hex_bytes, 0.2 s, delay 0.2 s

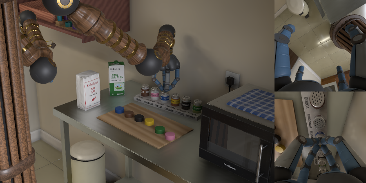R 143 892 2086, 0 100 0, 100 0 5, 13, tips 0 -17 177, 16 0 177, 0 16 176, -16 0 177. L -513 825 2089, 0 100 0, 86 0 -52, 195, tips 0 110 179, 110 0 179, 0 -110 179, -110 0 179. Camera 988, 0 40 92, 100 0 0

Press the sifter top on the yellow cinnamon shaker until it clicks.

7A68647E3800800800E648008008008008008008008008008008008007FD8077FD800800800000800800800800800800800800800800800800
